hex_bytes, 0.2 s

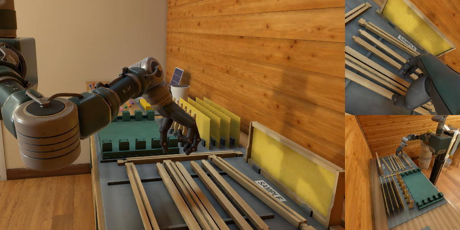R 22 312 833, -6 100 -2, 97 7 23, 43, tips 15 17 124, 23 75 125, 6 75 125, -10 40 67, -21 39 60. Base. Camera 1323, 1 25 97, 100 -3 0

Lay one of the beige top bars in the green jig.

7348439D18467FC7CDC3B8078657ED7F97C37F98007D17F38017FE7EA7FE8077F3800800800
